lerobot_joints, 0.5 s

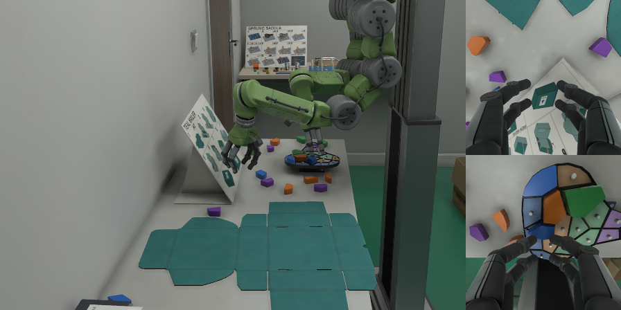R joints -47 -49 72 77 139 137 -88, 214 12 88, -22 2 -97, -8 -100 0, 19, tips 18 -17 147, 18 18 146, -18 17 147, -18 -18 147. L joints 11 -13 45 80 143 134 -21, 485 220 116, 13 -19 -97, 82 57 0, 41, tips 18 28 146, 18 -28 147, -18 -28 147, -18 28 146. Torso joints 763. Base. Camera 440 1956 769, 4 -94 -34, -100 -3 -3
{"right_j1.pos": -47.0, "right_j2.pos": -48.9, "right_j3.pos": 71.6, "right_j4.pos": 76.9, "right_j5.pos": 139.1, "right_j6.pos": 136.8, "right_j7.pos": -87.7, "right_grip.pos": 15, "right_thumb_x.pos": 18.4, "right_thumb_y.pos": -17.0, "right_thumb_z.pos": 146.6, "right_index_x.pos": 18.4, "right_index_y.pos": 17.6, "right_index_z.pos": 146.2, "right_middle_x.pos": -18.4, "right_middle_y.pos": 16.9, "right_middle_z.pos": 146.5, "right_ring_x.pos": -18.4, "right_ring_y.pos": -17.6, "right_ring_z.pos": 146.5, "left_j1.pos": 10.6, "left_j2.pos": -13.2, "left_j3.pos": 44.7, "left_j4.pos": 80.2, "left_j5.pos": 142.9, "left_j6.pos": 133.9, "left_j7.pos": -21.2, "left_grip.pos": 32, "left_thumb_x.pos": 18.0, "left_thumb_y.pos": 28.4, "left_thumb_z.pos": 146.3, "left_index_x.pos": 18.4, "left_index_y.pos": -28.1, "left_index_z.pos": 146.8, "left_middle_x.pos": -18.4, "left_middle_y.pos": -28.1, "left_middle_z.pos": 146.9, "left_ring_x.pos": -18.4, "left_ring_y.pos": 28.2, "left_ring_z.pos": 146.4, "t1.pos": 763.3, "forward.pos": 0.0, "left.pos": 0.0, "turn_left.pos": 0.0}

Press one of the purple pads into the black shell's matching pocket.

{"right_j1.pos": -33.8, "right_j2.pos": -50.6, "right_j3.pos": 72.0, "right_j4.pos": 79.3, "right_j5.pos": 138.9, "right_j6.pos": 138.0, "right_j7.pos": -85.4, "right_grip.pos": 25, "right_thumb_x.pos": 18.4, "right_thumb_y.pos": -24.0, "right_thumb_z.pos": 146.6, "right_index_x.pos": 18.4, "right_index_y.pos": 23.6, "right_index_z.pos": 146.2, "right_middle_x.pos": -18.4, "right_middle_y.pos": 23.9, "right_middle_z.pos": 146.5, "right_ring_x.pos": -18.4, "right_ring_y.pos": -23.6, "right_ring_z.pos": 146.5, "left_j1.pos": 8.7, "left_j2.pos": -16.3, "left_j3.pos": 49.1, "left_j4.pos": 78.2, "left_j5.pos": 141.0, "left_j6.pos": 138.5, "left_j7.pos": -38.5, "left_grip.pos": 25, "left_thumb_x.pos": 18.1, "left_thumb_y.pos": 26.5, "left_thumb_z.pos": 146.8, "left_index_x.pos": 18.4, "left_index_y.pos": -26.8, "left_index_z.pos": 146.6, "left_middle_x.pos": -18.4, "left_middle_y.pos": -26.1, "left_middle_z.pos": 146.8, "left_ring_x.pos": -18.4, "left_ring_y.pos": 26.8, "left_ring_z.pos": 147.0, "t1.pos": 763.4, "forward.pos": 0.0, "left.pos": 0.0, "turn_left.pos": 0.0}
